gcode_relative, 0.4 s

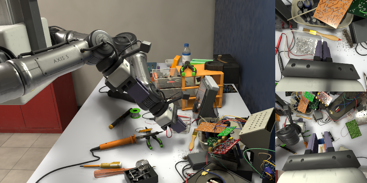R 532 -271 1038, 61 12 -79, 19 -98 0, 21. L 639 -86 819, 63 12 -77, -7 -97 -21, 3. Base. Camera 636 -921 1322, -16 91 -39, 99 14 -7

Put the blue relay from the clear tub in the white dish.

T1 G91 G1 X0.0 Y0.0 Z0.0 A0.0 B0.0 C0.0 S15.9
T2 G91 G1 X-12.0 Y5.3 Z77.7 A-0.1 B0.0 C-0.6 S0.0
